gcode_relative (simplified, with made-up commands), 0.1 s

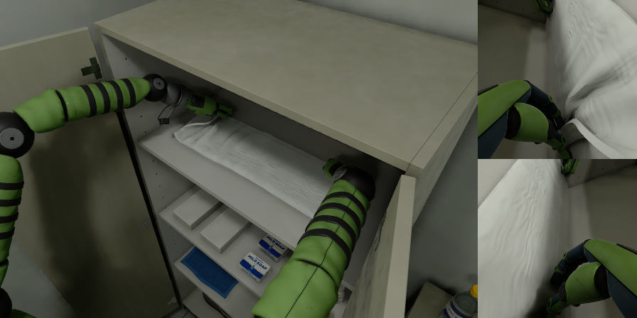R 856 -227 1247, 61 -20 -77, 38 92 7, 45, tips 15 11 146, 23 70 144, 6 72 144. L 857 271 1251, 65 24 -72, -40 91 -6, 29, tips 15 -20 147, 22 -64 143, 6 -65 144. Camera 209 -428 1924, 54 50 -68, 66 -75 -3

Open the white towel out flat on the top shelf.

T1 G91 G1 X0.4 Y1.0 Z0.3 A0.0 B0.0 C0.0 S35.1
T1 M100 (thumb) 0.1 1.7 0.1
T1 M100 (index) -0.1 -2.0 0.2
T1 M100 (middle) 0.0 -0.9 0.3
T2 G91 G1 X0.0 Y0.0 Z0.0 A0.0 B0.0 C0.0 S28.5
T2 M100 (middle) -0.2 1.2 0.3
